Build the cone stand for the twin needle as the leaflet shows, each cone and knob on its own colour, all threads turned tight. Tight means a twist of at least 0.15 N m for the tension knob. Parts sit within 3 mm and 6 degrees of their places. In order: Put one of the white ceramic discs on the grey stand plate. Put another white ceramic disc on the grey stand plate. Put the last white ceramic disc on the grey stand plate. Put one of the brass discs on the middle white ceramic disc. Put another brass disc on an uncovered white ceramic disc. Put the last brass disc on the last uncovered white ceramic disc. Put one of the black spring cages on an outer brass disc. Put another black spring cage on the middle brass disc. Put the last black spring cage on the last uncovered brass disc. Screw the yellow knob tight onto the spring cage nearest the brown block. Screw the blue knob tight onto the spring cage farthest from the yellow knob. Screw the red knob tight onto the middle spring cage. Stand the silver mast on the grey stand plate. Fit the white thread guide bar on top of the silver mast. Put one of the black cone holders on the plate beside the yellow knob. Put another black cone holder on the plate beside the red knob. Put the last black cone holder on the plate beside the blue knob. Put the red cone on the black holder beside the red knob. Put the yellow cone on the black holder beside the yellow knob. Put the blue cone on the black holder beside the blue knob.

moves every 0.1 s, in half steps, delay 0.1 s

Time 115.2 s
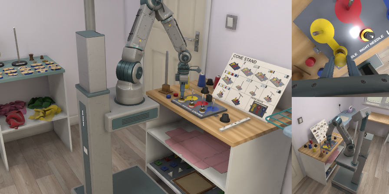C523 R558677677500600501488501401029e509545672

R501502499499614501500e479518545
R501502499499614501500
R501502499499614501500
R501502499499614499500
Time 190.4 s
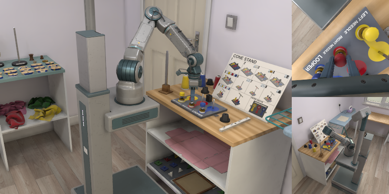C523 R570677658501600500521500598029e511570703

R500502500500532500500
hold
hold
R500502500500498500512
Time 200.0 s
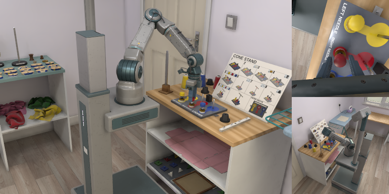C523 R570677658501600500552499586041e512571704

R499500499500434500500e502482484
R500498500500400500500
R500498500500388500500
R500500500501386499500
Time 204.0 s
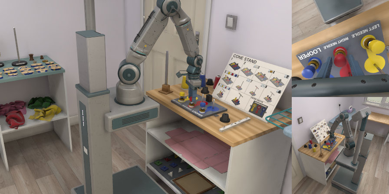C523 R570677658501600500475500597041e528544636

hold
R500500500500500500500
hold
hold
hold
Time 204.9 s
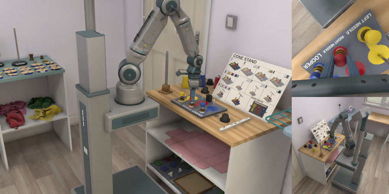C523 R570677658501600500513500599029e528543638

R500500500500614500500
R500500500500614500500
R500500500500614500500
R500500500500614500500
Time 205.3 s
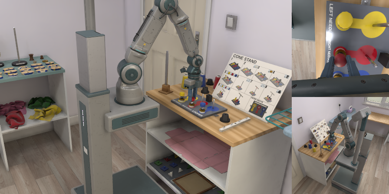C523 R570677658501600500580499561029e526543644

R500500500500614500500
R500500500500614500500
R500500500500614500500
R500500500500614500500
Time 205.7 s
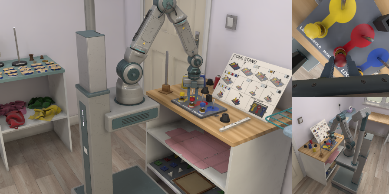C523 R570677658501600500599499486029e525543649

R500500500500614500500
R500500500500614500500
R500500500500616500500e489506541
R500500500500616500500
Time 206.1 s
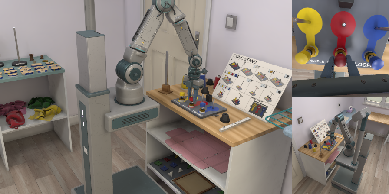C523 R570677658501600500560500420029e523544655

R500502500500614500500
R500502500500614500500
R500502500500614500500
R500502500500614500500
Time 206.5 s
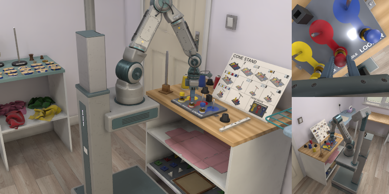C523 R570677658501600500484500401029e521545663

R500502500500614500500
R500502500500614500500
R500502500500614500500e490520548
R500502500500614500500
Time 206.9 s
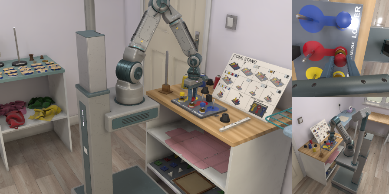C523 R570677658501600500419501441029e519548671

R500502500500614500500
R500502500501610501500
R500502500500594500500
R500502500499576501500
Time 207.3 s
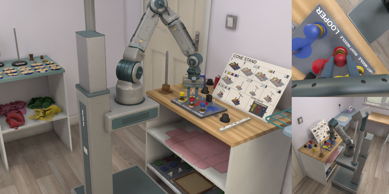C523 R570677658501600501401501514029e517552680

R500502500499564501500
R500502500500556500500e494520528
R500502500500536500500
R499502499500516500500
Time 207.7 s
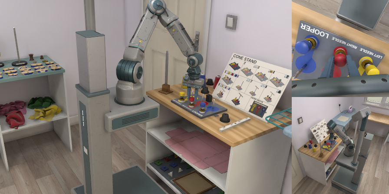C523 R570677658501600500416501554029e515555686

hold
hold
R499502499500500500515
hold
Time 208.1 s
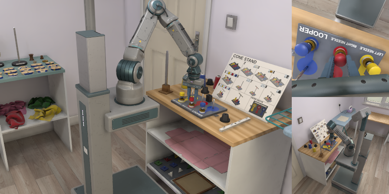C523 R570677658501600500417501556029e515556687

hold
hold
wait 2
R499476501501498501500
R496450510501494501500
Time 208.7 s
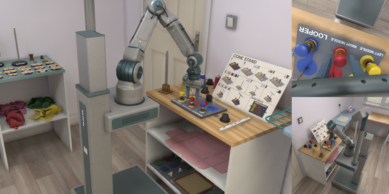C523 R570678658501600500417501556044e515556687

R484430529501482501500
R471424550499468501500
R463422566499456501500
R460424571500452500492
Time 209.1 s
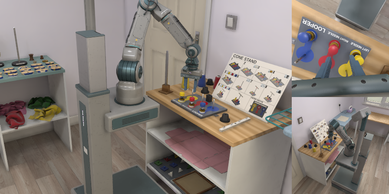C523 R566663665500600500410500543044e504549683

R460426571500450500500e416464459
R459424573500450500491e425468456
R459424573500450500500
R459424573501450501495
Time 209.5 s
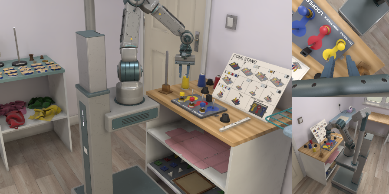C523 R558648680500600500400500510028e486541675

R457426571500450503500
R459426573499450501500
R459426575500450500500
R460428577501450501500
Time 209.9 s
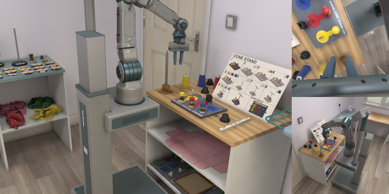C523 R549633694500600500403500475023e477537664

R461430578501452501500
R461436581500452500500
R463448580500454500500
R467466573500460500500
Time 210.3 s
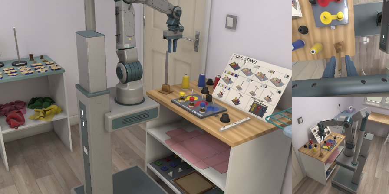C523 R541619710500600500417500444023e475535658

R479492553501470501500
R485514534501482501500
R494516514501492501500
hold
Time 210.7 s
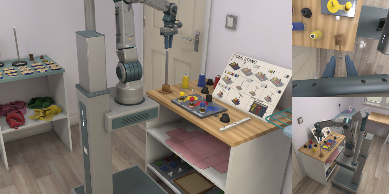C523 R537618720500600500429500430023e474536663

R500502500500500500500
hold
R500500500
R500512500
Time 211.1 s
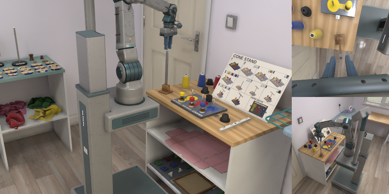C523 R537619720500600500429500429023e474537664

R499534499
R496552498
R497554500
R499548499
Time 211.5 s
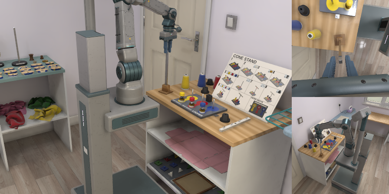C523 R536626720500600500429500429023e473538666

R501538499
R500528500e494508517
R500516500
R499508501
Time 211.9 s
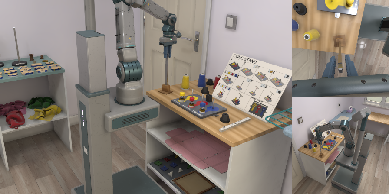C523 R537633720500600500429500429023e473539670

hold
hold
R500500500500500500476
hold
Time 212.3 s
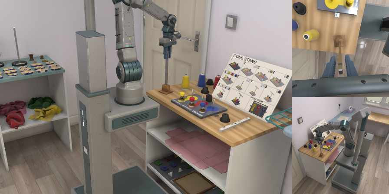C523 R536634720500600500429500429021e473540671

hold
hold
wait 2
R499476499
R500448497
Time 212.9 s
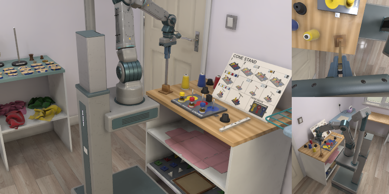C523 R536634720500600500429500429008e473540671

R501418499
R507406496
R533418480500502500500
R562442458500506500500
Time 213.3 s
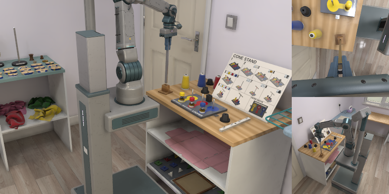C523 R537617719500600500429500430008e474537663

R585470441500510500500e525500503
R591486436500510500500
R592498434500510500500
R592502434500508500500
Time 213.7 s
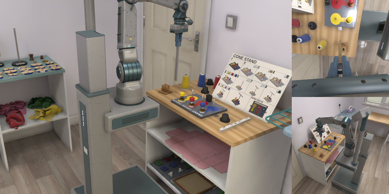C523 R553612708500600500425500434008e479536663

R593502436500510500500
R592502437500510500500
R593502436500510497500
R592504434500510497500
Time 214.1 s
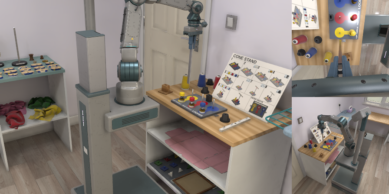C523 R572612695499600500421499439008e488539669

R591504433501510499500
R591508436500510500500
R582516444500508500500e570532527
R566524453500506500500
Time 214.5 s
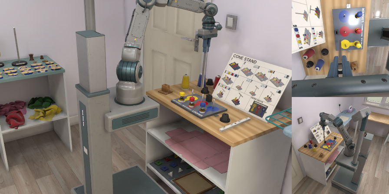C523 R590614682499600500417500445008e502543674

R545530468499504499500
R523532481
R509524495
hold
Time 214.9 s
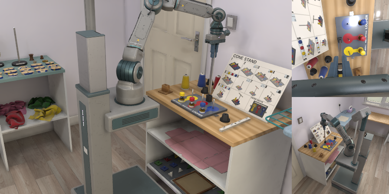C523 R598620676500600500416500446008e511548677

hold
hold
hold
R496504498501500499500
R494508497
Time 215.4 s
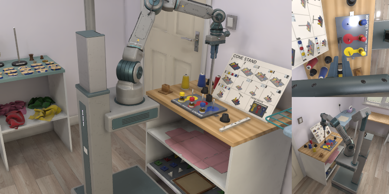C523 R599620676500600500416500446008e512548677

hold
hold
R500500500
hold
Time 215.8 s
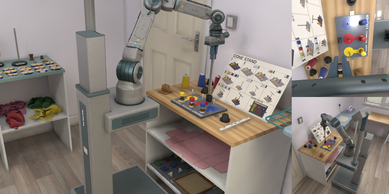C523 R598622676500600500416501446008e511548677

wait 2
R503500500
R503502500
R503506500
R500510500
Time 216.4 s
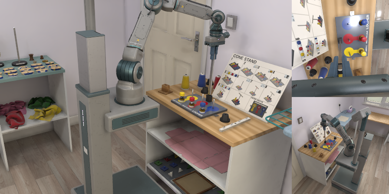C523 R598622676500600500416500446008e511548677

R500520500
R500532500
R500540500
R500540500
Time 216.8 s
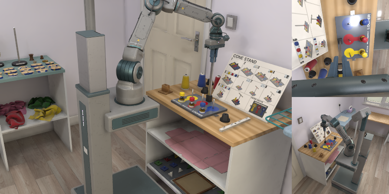C523 R598627676500600500415500447008e512549678

R500530500
R500518500
hold
hold
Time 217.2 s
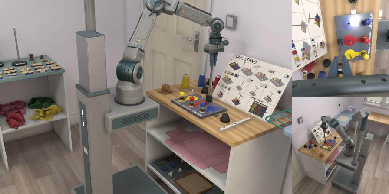C523 R598632676500600500416501446008e513550679

R500502500500500500516
hold
hold
hold
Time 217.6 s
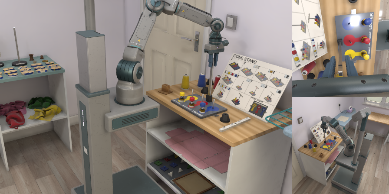C523 R598632676501600500416501446024e513550679

hold
hold
hold
hold
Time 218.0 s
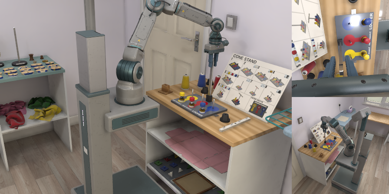C523 R598632676500600500416501446024e513550679

hold
hold
hold
hold
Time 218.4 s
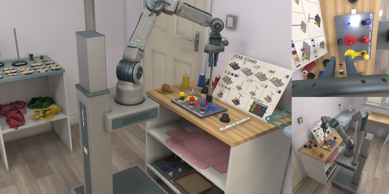C523 R598632676501600500416501446024e513550679

hold
hold
hold
R500484500
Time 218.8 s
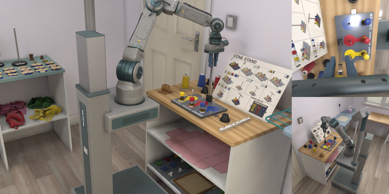C523 R598632676501600500416501446024e513550679

R500466500
R500446500
R500440497499500501500e492492491
R503440483499492501500e495490486
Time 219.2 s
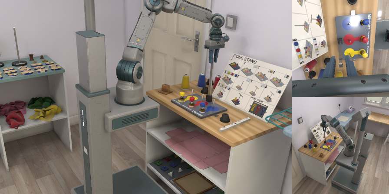C523 R598625676501600500416501446024e512549678

R506450466500484500500e501488477
R510476444500474500500
R513506432501466501500
R514530428500462500500
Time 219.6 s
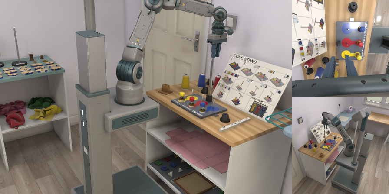C523 R600617668500600500423500436024e512546674

R516540430500460500503
R516542432500460500500
R516546435500460500504
R517550437500460500500
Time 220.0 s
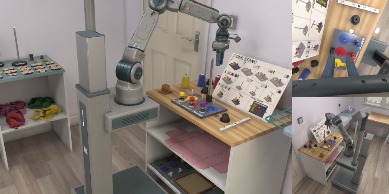C523 R603625654500600500443500418028e517546668

R517552440500460500500
R520552442501460499500
R521554444501458499505
R520556445500458500500
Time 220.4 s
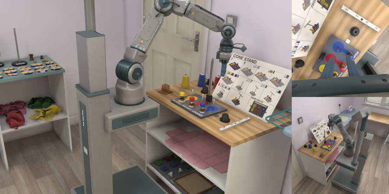C523 R607636642500600500468500405033e525548663

R521558447500458500500
R520558448500458500500
R521556447501458499500e546524478
R521558447500458497500
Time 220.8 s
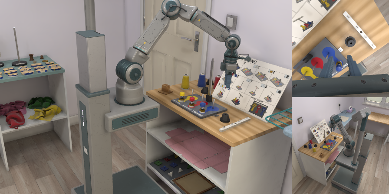C523 R611647631499600500497500400033e534552658

R521558447499456499500
R518556447500458500500
R520556445500458500500
R521556447501460499500
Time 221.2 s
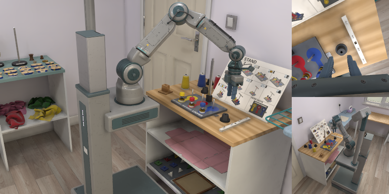C523 R615659620499600500527500404033e543557653

R520558448501462499500
R517558454500466500500
R514558459499470499500
R511552471499478499500
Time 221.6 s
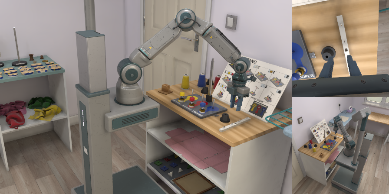C523 R618671610499600500550500414033e552563644

R505544479500486500500
R503538489500492500500
R502530496
R499518499
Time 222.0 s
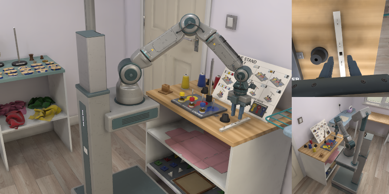C523 R620680606500600500558500419033e557569640

hold
hold
hold
hold
R503518500
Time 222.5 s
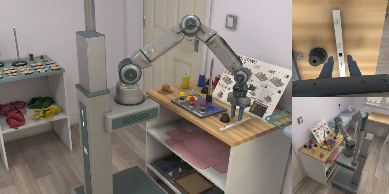C523 R619681606500600500558500419033e557570640

R503536500500498500500
R501546499e517526500
R500536500e514522503
R499522501
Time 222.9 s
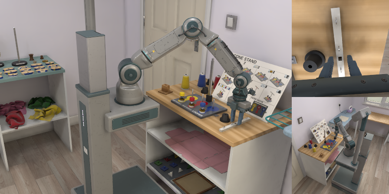C523 R620688606500600500559500419033e560573639

R500512500
hold
hold
hold
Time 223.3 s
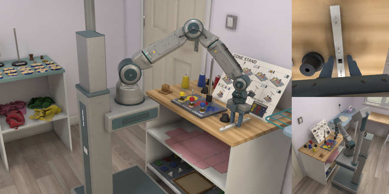C523 R620690606500600500559500419033e561575640

R500500500500500500466
hold
hold
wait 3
R500472503
